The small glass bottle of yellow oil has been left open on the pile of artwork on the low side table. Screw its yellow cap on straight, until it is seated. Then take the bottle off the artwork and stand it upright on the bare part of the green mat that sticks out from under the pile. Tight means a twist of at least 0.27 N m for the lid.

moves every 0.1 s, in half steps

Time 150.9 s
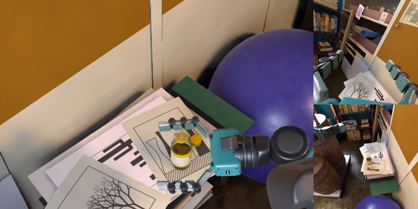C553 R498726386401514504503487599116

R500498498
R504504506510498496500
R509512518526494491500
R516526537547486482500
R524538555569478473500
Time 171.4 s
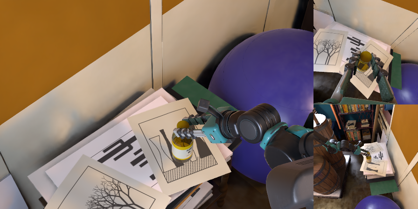C553 R515784443439566543558500581031

hold
hold
R507496516
R514496539
R523496569
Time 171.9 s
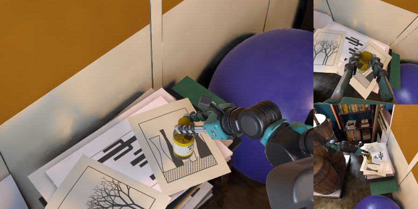C553 R516784447439566543558500581031

R532496590
R536496600
R537496604502502500500
R537494604
R537496604
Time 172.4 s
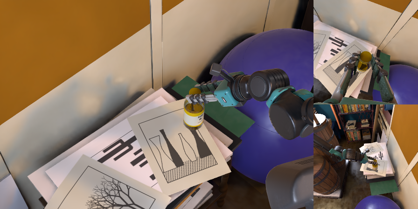C553 R525784474439566543558500581031

R535496604
R535496604
R535496602
R536500600
R532522592
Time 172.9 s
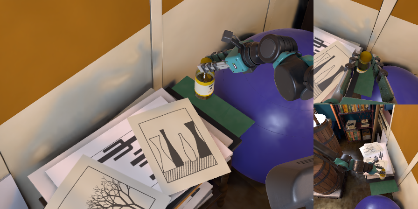C553 R534784502439567543558500581031

R527548577
R514576545
R503596514
R494604494
R492600490
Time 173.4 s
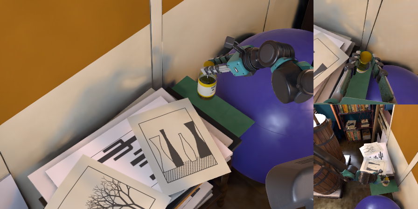C553 R537806513439566544559500581031

R494580492
R496558494
R498536494
R498522496
R500508496
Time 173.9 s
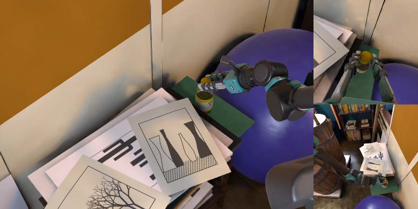C553 R536822511439566544559500581031

R500500498
hold
hold
R500500498500500500533
hold
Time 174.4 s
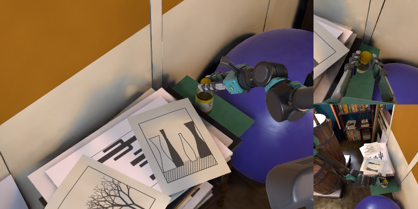C553 R536822511439566544559500581031

hold
hold
R500498500
hold
hold
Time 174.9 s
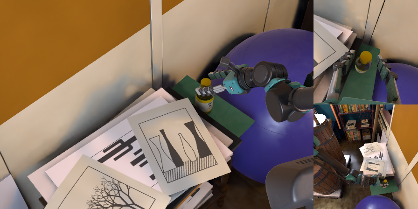C553 R536822511439566544559500581064

hold
R502494498
R506484494
R513472489500500500540
R525452479500500500540
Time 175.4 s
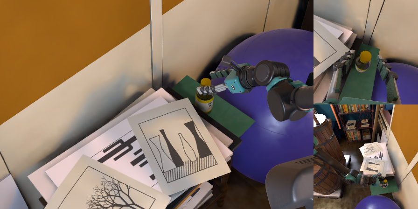C553 R538820510439566544559500581064

R533434473500500500540
R537426472500500500540
R535428472500500500540
R529444477500500500531
R519462485
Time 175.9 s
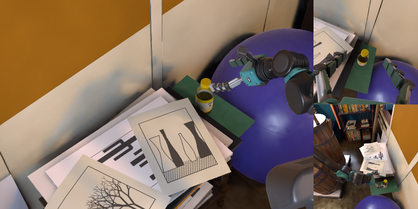C553 R547803504439566544559500581104

R508480494
hold
hold
hold
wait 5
R498496496
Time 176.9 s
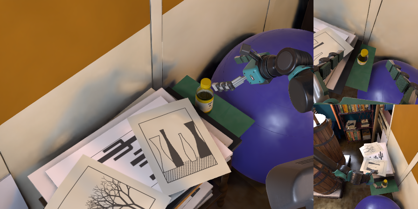C553 R548801503439566544559500581116

hold
hold
hold
hold
hold
